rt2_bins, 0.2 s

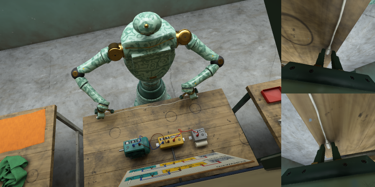R 329 -506 20, 0 -46 -89, 100 0 0, 21. L 336 313 22, 0 48 -87, -100 1 1, 21. Base. Camera 923 -141 1320, -49 1 -87, 19 98 -9

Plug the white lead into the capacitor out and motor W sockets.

0 128 128 124 128 128 128 205 128 128 124 128 128 128 207 128 128 128
